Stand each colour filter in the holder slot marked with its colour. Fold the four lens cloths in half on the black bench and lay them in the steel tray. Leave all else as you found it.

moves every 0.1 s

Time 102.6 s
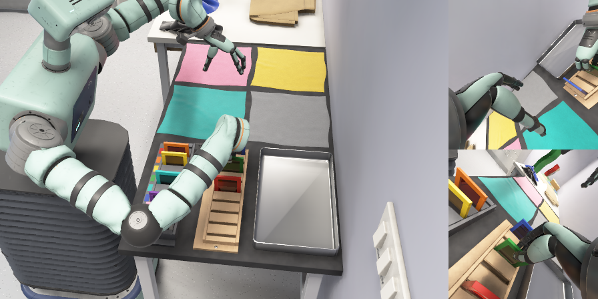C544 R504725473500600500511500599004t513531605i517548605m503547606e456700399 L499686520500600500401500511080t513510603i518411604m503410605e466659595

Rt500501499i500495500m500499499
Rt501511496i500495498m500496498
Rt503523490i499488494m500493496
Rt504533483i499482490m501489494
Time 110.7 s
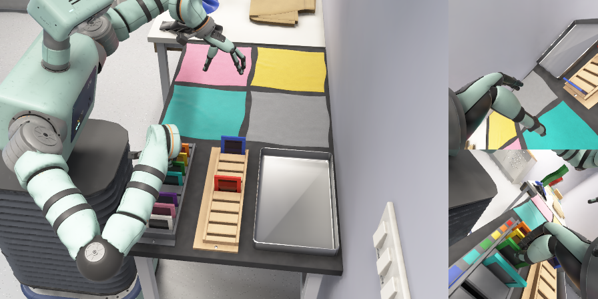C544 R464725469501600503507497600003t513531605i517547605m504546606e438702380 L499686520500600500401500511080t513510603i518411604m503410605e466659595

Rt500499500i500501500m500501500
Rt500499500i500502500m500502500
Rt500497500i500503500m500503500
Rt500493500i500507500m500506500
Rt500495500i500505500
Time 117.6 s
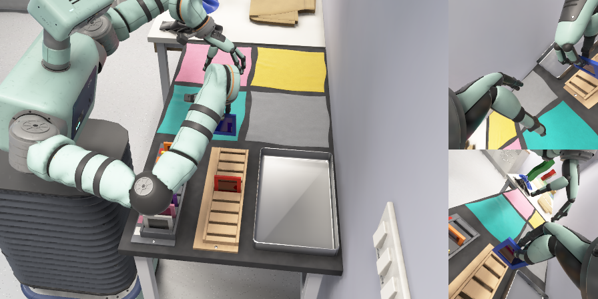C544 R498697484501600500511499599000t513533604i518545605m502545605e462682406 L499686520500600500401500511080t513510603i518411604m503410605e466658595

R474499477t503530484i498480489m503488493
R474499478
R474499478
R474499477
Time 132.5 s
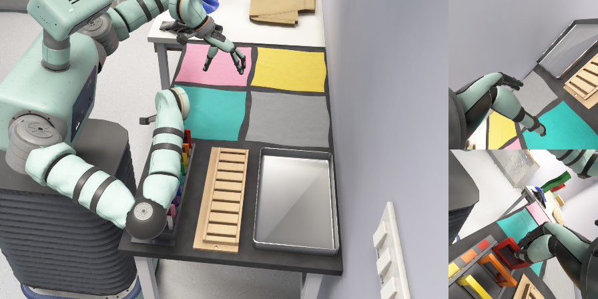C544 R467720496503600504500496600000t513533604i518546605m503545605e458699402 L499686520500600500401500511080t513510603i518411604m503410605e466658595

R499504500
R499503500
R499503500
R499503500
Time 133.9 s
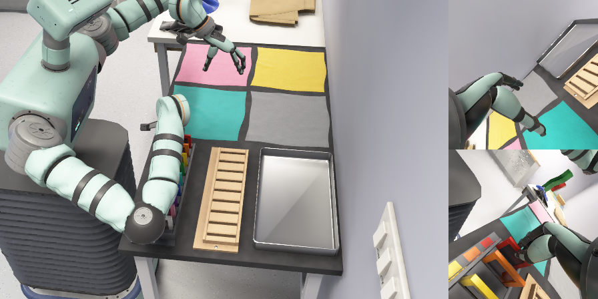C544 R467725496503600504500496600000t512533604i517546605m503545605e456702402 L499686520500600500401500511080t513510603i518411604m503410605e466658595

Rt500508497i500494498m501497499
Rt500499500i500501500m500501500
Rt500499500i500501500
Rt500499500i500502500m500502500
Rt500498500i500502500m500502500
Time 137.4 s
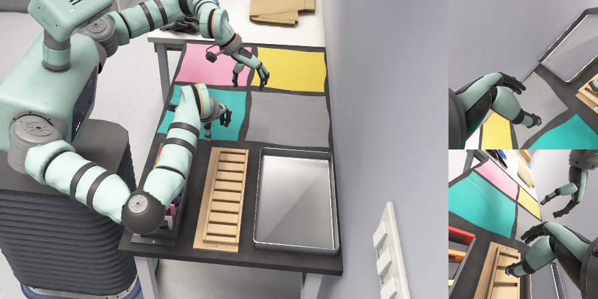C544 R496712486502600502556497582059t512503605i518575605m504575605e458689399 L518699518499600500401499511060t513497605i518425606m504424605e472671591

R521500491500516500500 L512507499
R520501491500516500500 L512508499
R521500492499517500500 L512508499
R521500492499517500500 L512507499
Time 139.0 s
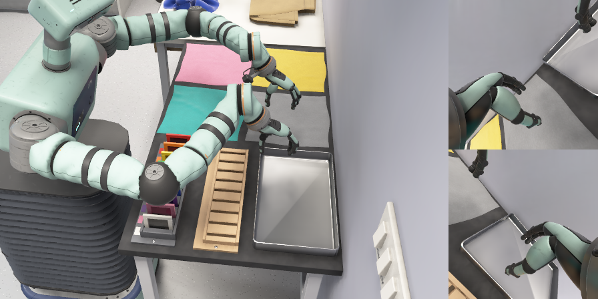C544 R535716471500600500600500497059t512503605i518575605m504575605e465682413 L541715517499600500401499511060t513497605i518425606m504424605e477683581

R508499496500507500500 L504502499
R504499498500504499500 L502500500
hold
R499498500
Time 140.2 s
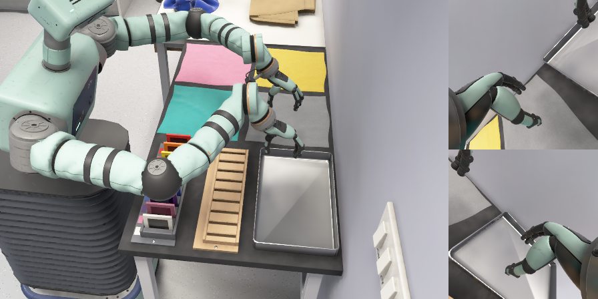C544 R538716470501600500599499489059t512503605i518575605m504575605e465682415 L543716517500600500401500511060t513497605i518425606m504424605e477684580

L499498500
hold
B501507500
B502520501
B504534501
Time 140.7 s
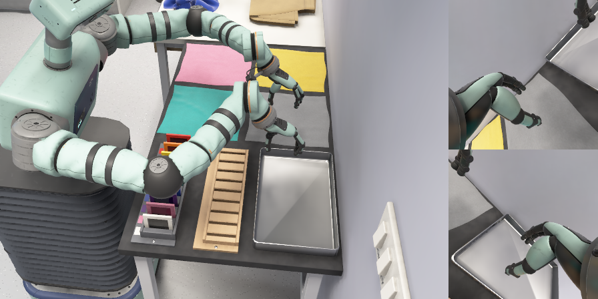C544 R539716474501600501599499490059t512503605i518575605m504575605e466682419 L544715521500600501401500511060t513497605i518425606m504424605e478684584

B505546501
B506553502
B507555502
B506553502
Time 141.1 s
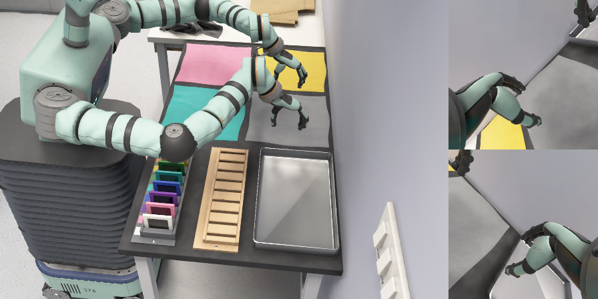C544 R545716500501600500599499490059t512503605i518575605m504575605e472682441 L549716547500600500401500510060t513497605i518425606m504424605e483684607

B505547502
R498498497500500500500 B504536501
B503522501
hold
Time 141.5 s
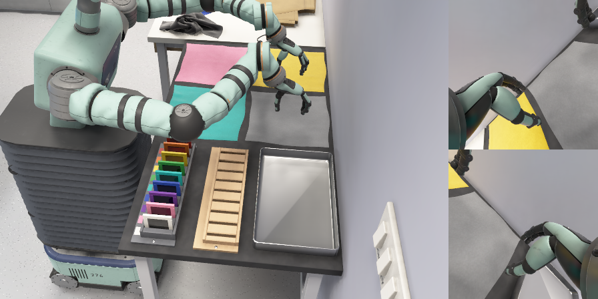C544 R548716514500600499600500490059t512503605i518575605m504575605e476682457 L552716561500600500400500510060t513497605i518425606m504424605e486684623

hold
hold
hold
hold
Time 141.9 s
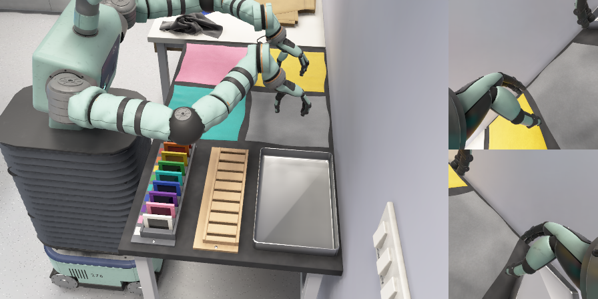C544 R548716513500600500600500490059t512503605i518575605m504575605e476682458 L552715560500600500401500510060t513497605i518425606m504424605e486684623

hold
hold
hold
R498500499 L498500499
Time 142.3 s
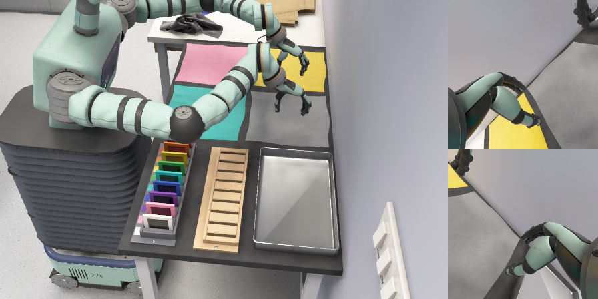C544 R548716513500600500600500490059t512503605i518575605m504575605e476682458 L552716560500600500400500510060t513497605i518425606m504424605e486684623

R498503500 L499503500
R499507500 L500507500
R499512499 L500512500
R499517499 L499517499
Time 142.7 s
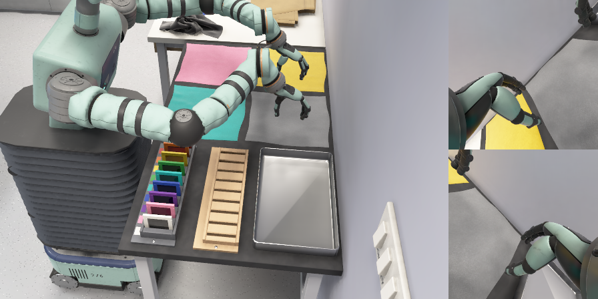C544 R548721513500600500600500490059t512503605i518575605m504575605e476684458 L552721560500600500400500510060t513497605i518425606m504424605e486686623

R499520499 L499520499
R499521499 L500522499
R499522499 L500522500
R498522500 L500522500
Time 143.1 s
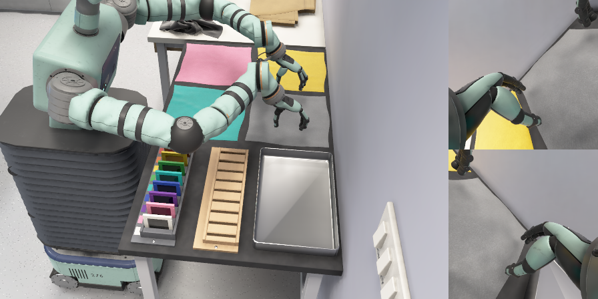C544 R548731512500600500600500490059t512503605i518575605m504575605e475690457 L553731560500600500400500510060t513497605i518425606m504424605e485691623

R498521500 L500521499
R499518499 L499518499
R499513499 L499513500
R499508499 L499509500
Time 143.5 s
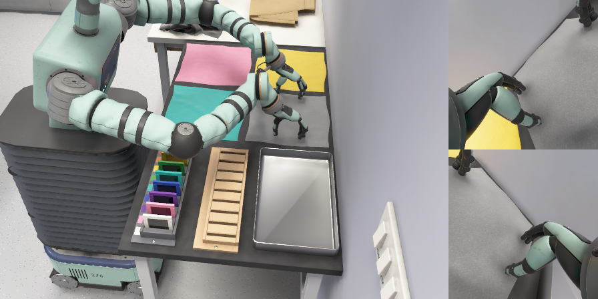C544 R548739512500600500600500490059t512503605i518575605m504575605e475694458 L553739560500600500400500510060t513497605i518425606m504424605e485696622

R499504500 L499504499
R498501500 L499501499
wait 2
R499498500
hold
R499499500 L499499500
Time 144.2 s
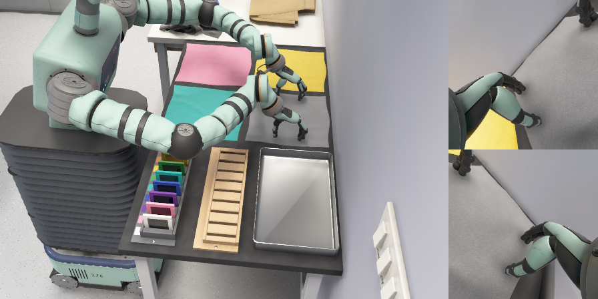C544 R548740512500600500600500490059t512503605i518575605m504575605e474695458 L553740559500600500401500510060t513497605i518425606m504424605e484697622

R499501500 L499500500
R498502500
R498501500 L498499500
R499501499 L498500500
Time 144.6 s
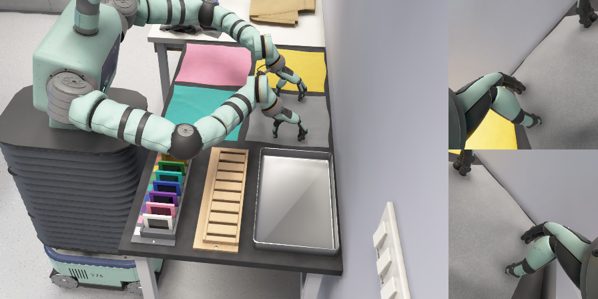C544 R548741512501600500600499490059t512504605i518575605m504576605e474696458 L553741559500600500401500510060t513497605i518425606m504424605e484697622

R499502499 L499500500
Rm500500501 L500500500
hold
Rt501499500 L499500500
hold
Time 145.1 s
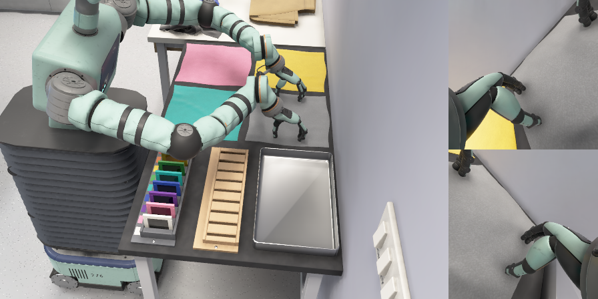C544 R548741512501600500600499491059t513503605i518575605m504576605e474696458 L553741560500600500401500510060t513497605i518425606m504424605e484698622

hold
hold
Rt500499499
Rm499500500 L499501500
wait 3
Rt500507501i500495500m500495501 Lt500496500i500504500m500505501
hold
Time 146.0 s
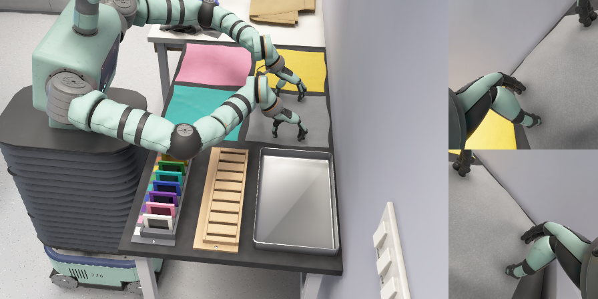C544 R548741512501600500600499491058t512504604i517573605m503575605e474696458 L553741560500600500401500510057t513496605i518427606m504425605e484698622

Li500504500m500505500
Ri500495500m500495500 L499502500t500496500i500504500
Ri500495500m500499500 Li500504500m500502500
Rt500501500i500495500 Lt500496500i500504500m499500500
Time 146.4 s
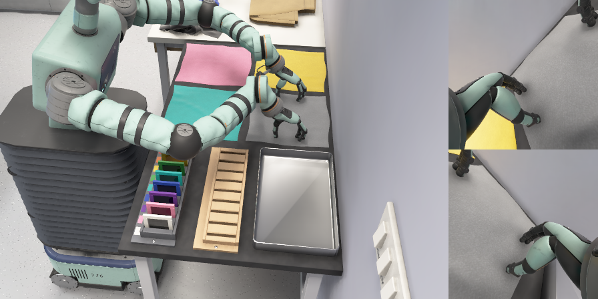C544 R548741512501600500600499491053t512505605i517567605m504576605e474696458 L553741560500600500401500510054t513494605i518430606m504425605e484698622

Rt500499500i500495500 Li500504500
Ri500495500m500499500 L499501500t500496500i500504500
Ri500495500
Ri500495500 Lt500496500i500504500
R498503500i500494500 Lt500496500
Lt500496500i500505500
R498502500t501507500i500494499m500498500 L499502500t500496500
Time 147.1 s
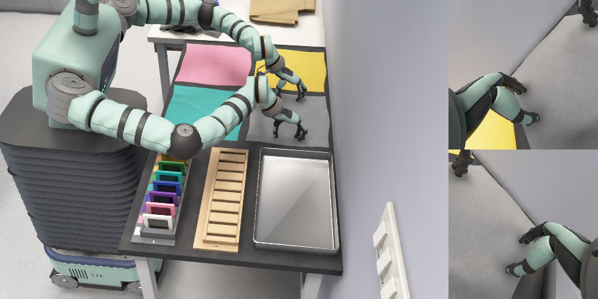C544 R548741512501600500600499490053t512505605i517565606m504575605e474696458 L553741559500600500401500510051t512492605i518432606m503425605e484698622

Rt501520498i500486497m500493499 Lt500496500
R498503500t502532494i500478494m500489498
Rt503535492i500480493m500487498 L499501500t500496500
Rt503530491i499484495m500487498 Lt500496500i500502500
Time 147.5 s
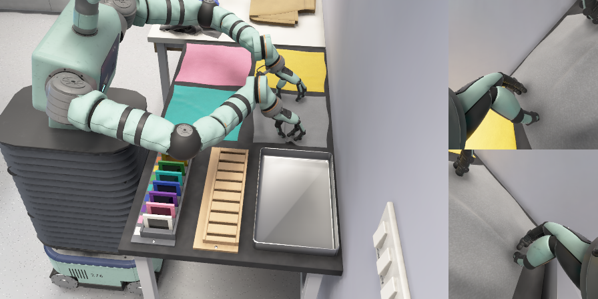C544 R548741512501600500600499490009t514532600i518544600m504565603e474696458 L553741559500600500401500510049t512490605i518433606m503425605e484698622

R500501499t502517493i499489497m500488498 L499502500t500496500i500500499
Rt502515494i499489497m500488499 Lt501494499i500505499m500502500
R498502499t502517493i500487496m500491499 Lt502481497i500513498m501507500
Rt503519491i500486494m500493499 L499501500t503470492i500520496m501512499
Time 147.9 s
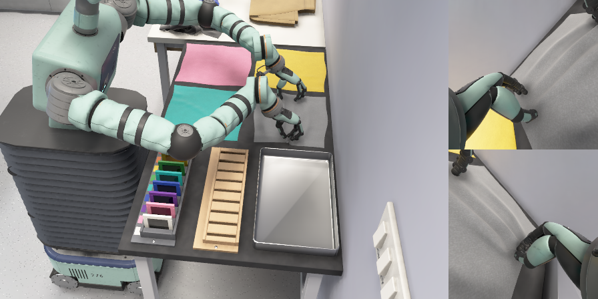C544 R548741512501600500600499491003t512531602i515542602m504553603e474696458 L553741560500600500401500510034t513480603i518441604m504426605e484698622

Rt504521490i501484494m500493499 L499501500t503469491i500519495m500515498
R498503499t504522490i500484493m500493499 Lt502479492i499515496m500516498
Rt503523489i499483493m500494499 L498501500t501488496i499510497m500514498
Rt504525488i498482492m500494499 L499501500t500491497i499511497m500510499
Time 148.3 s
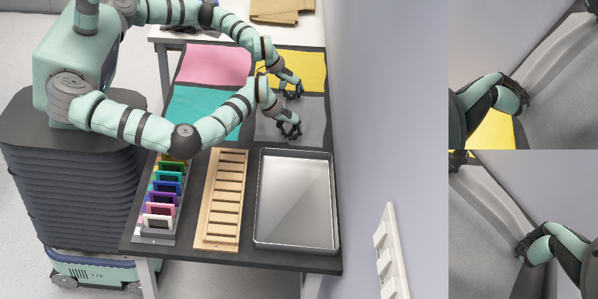C544 R548741513501600500600499490000t512534602i517540604m503548603e474696458 L553742560500600500401500510000t515458597i517454602m504442603e484698622

Rt504524488i498481491m500494498 L499501500t501491497i500512496m500508499
R499503499t504523488i498482490 L499501500t501490496i500513495m500508499
Rm501493497 Lt502488494i500515493m500508498
L499502499t503487494i499517493m500505499
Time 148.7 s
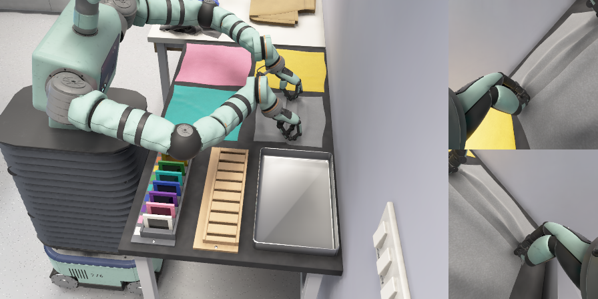C544 R548741512501600500600499490000t510538600i517533602m503548603e474696458 L553742560500600500401500510000t513457598i517454603m503450602e484698622

Rt506520490i498487492 Lt503487493m500505499
Li499517492
Lt504486492i497517492m500504499
R499503499t506521489i498486491m500491497 L498502499500500500500t504487493
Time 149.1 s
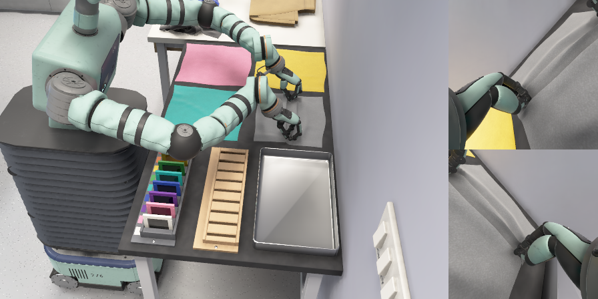C544 R548741512501600500600499490000t510538601i517534602m504548603e474696458 L553742560500600500400500510000t511455598i518458603m503453602e484698622

Li498516492
Ri497485491 Lt505487493m501504499
R499499499 L500499500500500500500t501509506i499494502m500500503
Li500494502
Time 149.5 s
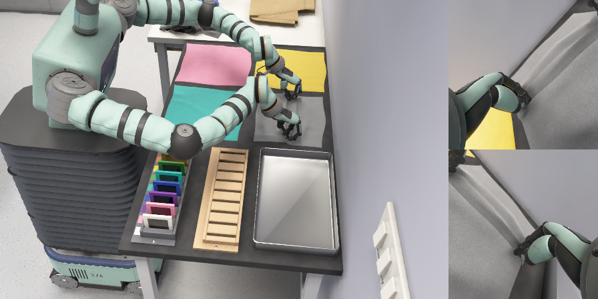C544 R548741512501600500600499490000t510538601i517533602m503548604e474696458 L553741559501600500400501510000t510457601i518457604m503453604e484698622

Lt502507505m500501502
Lt502503503m500503501
R499500500 Lm500504501
Rt506522488 Lt502501502m500505500
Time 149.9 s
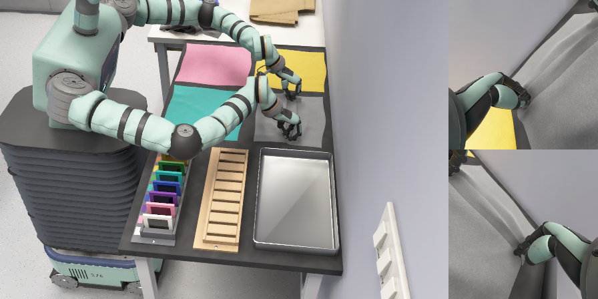C544 R548741512501600500600499490000t510538601i517533602m503548604e474696458 L554741559501600500400501510000t512459603i518452605m503455606e484698622

Li500501500m500502500
Lt502490496i499510497m501505498
Lt504477488i498519492m501510494
Lt505471483i498523489m501513493
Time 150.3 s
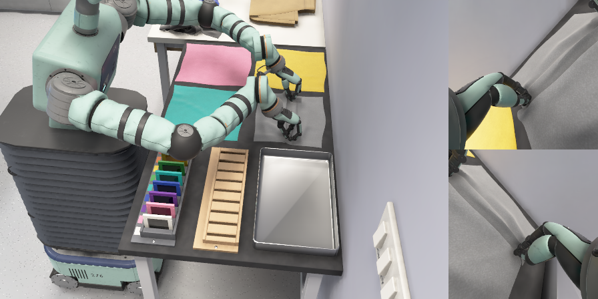C544 R548741512501600500600499490000t510538601i517533602m503548604e474696458 L554741559501600500400501510000t512455603i519456605m503456605e484698622

Lt505473484
Li497516491
Li498516491
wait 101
L498500500t504484491i499511495m500506497
L498498500t501512503i500489503m499486502
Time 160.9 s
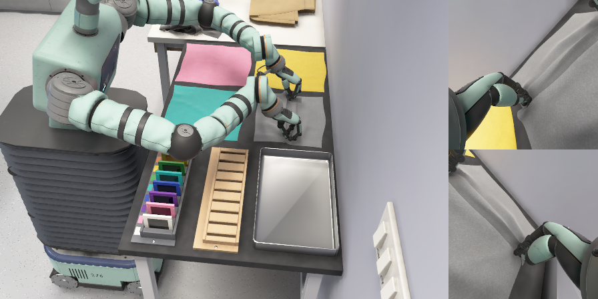C544 R548741512501600500600499490000t510538601i517532602m503548604e474696458 L554741560501600500400501510000t512453602i519458604m503456605e484698622

L498494500t499539505i499465503m500466502
L499490500t498552503i498459502m499462501
L499489499500500501500t501543500m501473498
L499490499i498486497
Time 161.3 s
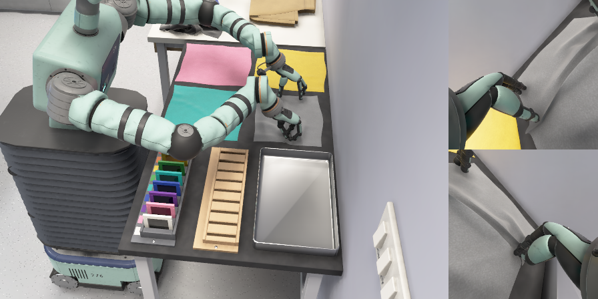C544 R548741512501600500600499490000t510538601i517532602m503548604e474696458 L553738560500600500400500510064t512497607i519420607m503420607e485696622

L499492499t501510498
L499494500t500504499
Lm500499500
L499498500
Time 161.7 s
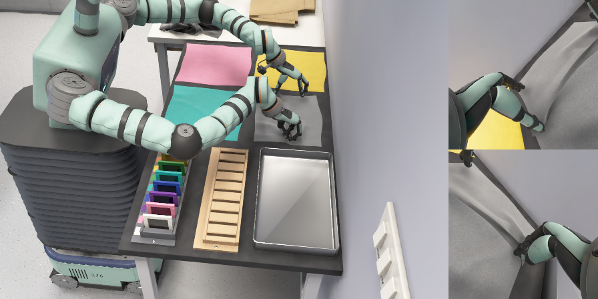C544 R548741512501600500600499490000t510538601i517532602m503548604e474696458 L553736560500600500400500510076t512506604i517419607m504416605e485695622

hold
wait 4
L500503499
L500507498
L500508498
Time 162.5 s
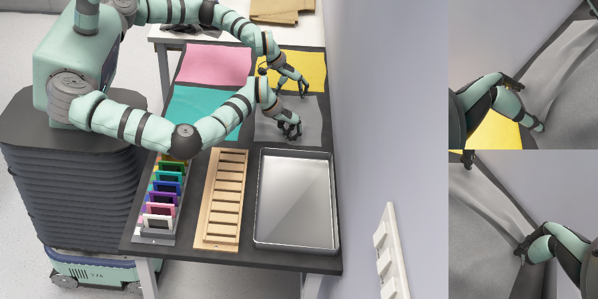C544 R548741512501600500600499490000t510539601i517532602m503548604e474696458 L554738559500600500400500510076t512506604i517419607m504416605e485696621

L500507499
L500504499
hold
L499499500
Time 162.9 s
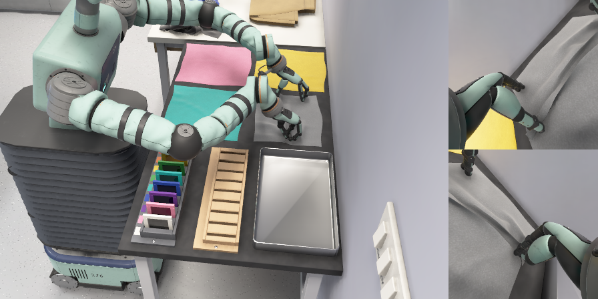C544 R548741512501600500600499490000t510539601i517532602m503548604e474696458 L554740559500600500400500510076t512506604i517419606m504416605e485698621

hold
hold
L499500500
L499501500
L499502500
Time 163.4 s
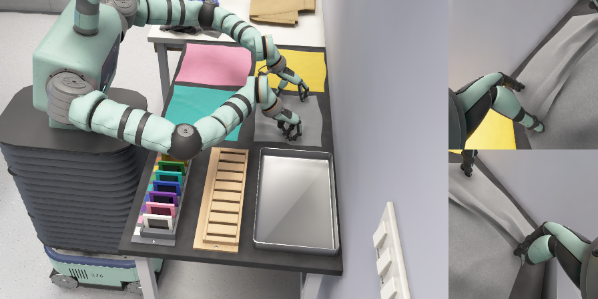C544 R548741512501600500600499490000t510539601i517532602m503548604e474696458 L554741559500600500400500510076t512506604i517418606m504416605e485698621

L499502500t500496501m500501500
Rm501490496 L499502500t500492502i500499500m500503500
L499502500t500489502i500501500m500504500
L499503500
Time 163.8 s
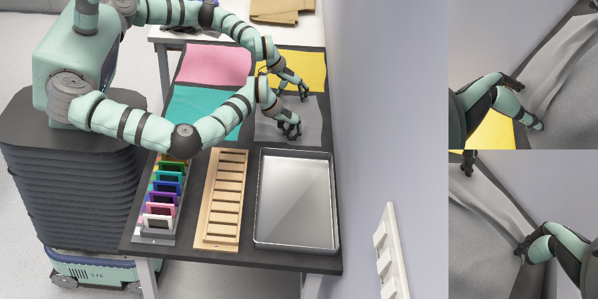C544 R548741512501600500600499490000t510539601i517532601m503548604e474696458 L554741559500600500400500510073t512503605i517418606m504417605e485698621

Lt501490502i500503501
L499502500t501492501i500502501
Lt501495500i500501500
hold
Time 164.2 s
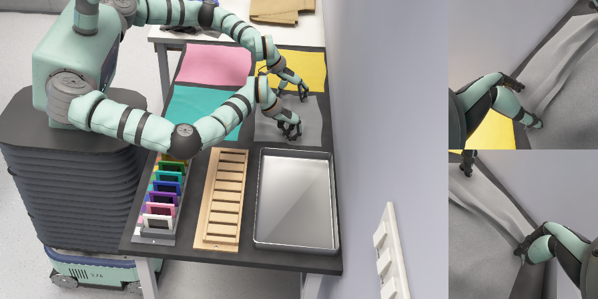C544 R548741512501600500600499490000t510539601i517532601m503548604e474696458 L554741559500600500400500510070t512501605i517419607m504418605e485698621

Li500499500m500501501
Lt500499500
hold
Lt500498500m500502500
Lt501487501i500507501m500505500
